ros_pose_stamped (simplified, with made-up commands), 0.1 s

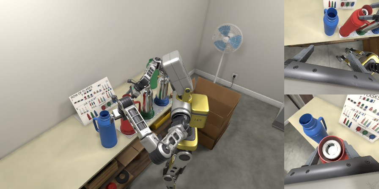R 459 -84 1139, 64 24 -73, 35 -94 0, 71. L 405 245 1279, 27 -32 -91, -77 -64 0, 110. Base. Camera 146 980 2106, 13 -75 -64, -98 -18 0
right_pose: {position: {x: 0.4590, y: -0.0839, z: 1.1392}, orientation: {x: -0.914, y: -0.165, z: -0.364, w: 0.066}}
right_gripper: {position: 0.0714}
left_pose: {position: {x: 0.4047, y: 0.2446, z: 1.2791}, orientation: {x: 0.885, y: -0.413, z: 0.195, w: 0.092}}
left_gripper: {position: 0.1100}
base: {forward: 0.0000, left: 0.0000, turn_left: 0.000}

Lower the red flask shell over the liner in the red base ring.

right_pose: {position: {x: 0.4589, y: -0.0836, z: 1.1372}, orientation: {x: -0.914, y: -0.165, z: -0.364, w: 0.066}}
right_gripper: {position: 0.0984}
left_pose: {position: {x: 0.4049, y: 0.2447, z: 1.2790}, orientation: {x: 0.885, y: -0.413, z: 0.195, w: 0.092}}
